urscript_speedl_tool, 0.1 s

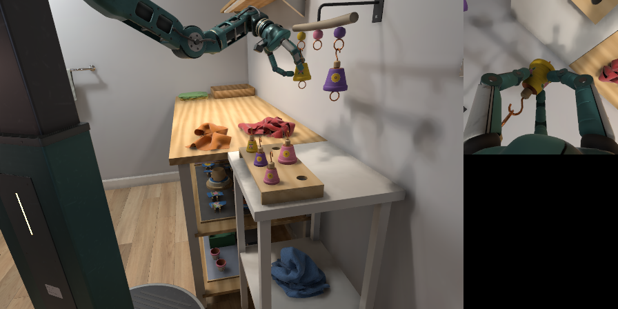R 208 86 959, 57 80 -20, -10 31 94, 37, tips 0 -30 152, 18 10 149, -26 15 152. Base. Camera 386, -2 36 93, 100 6 0

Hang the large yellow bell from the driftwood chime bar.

speedl(in_tool([0.000, 0.000, 0.000, 0.00, 0.00, 0.00]), a=5)
rq_move(216)
set_thumb([0.000, -0.010, 0.003])
set_index([0.000, 0.000, 0.000])
set_middle([0.000, 0.000, 0.000])
set_base([0.000, 0.000, 0.00])
